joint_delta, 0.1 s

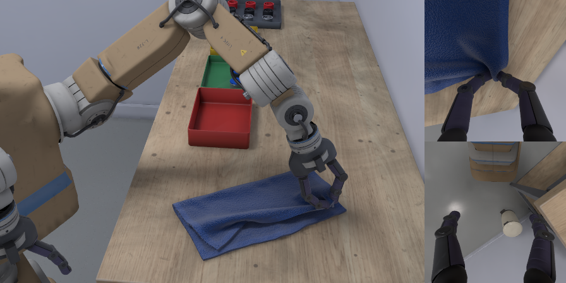R joints 128 -12 -87 90 -84 34 105, 283 22 968, 0 0 -100, 0 100 0, 126, tips 0 -74 146, 0 74 147. L joints -23 136 5 94 -52 15 11, 435 586 944, 27 30 -91, 29 88 38, 1, tips 0 8 146, 0 -10 147. Torso joints 391. Camera 851 -51 1603, -63 51 -58, 63 78 0

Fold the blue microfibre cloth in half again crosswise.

R500500500500500500500500 L489492542583450358552499t500468479i500547464
